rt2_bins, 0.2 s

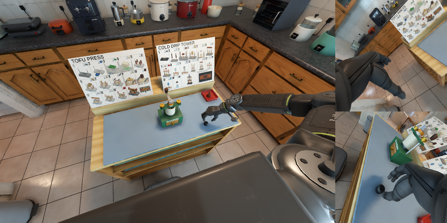R 406 -378 853, 0 0 -100, 49 87 0, 36, tips 13 15 104, 20 63 105, 5 64 105, -9 34 55, -18 32 50. L 326 488 1186, 0 0 -100, -100 0 0, 81, tips 13 10 103, 18 -89 104, 3 -89 105, -11 -90 102, -24 -88 86. Base. Head -17 54. Camera 122 -22 1466, 56 -17 -81, -29 -96 0

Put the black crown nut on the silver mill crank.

0 128 128 128 128 128 128 140 128 128 128 128 128 128 128 128 128 128 128 128 128 128 128 128 128 128 128 128 128 0 128 128 128 128 128 128 128 128 128 128 128 128 128 128 128 128 128 128 128 128
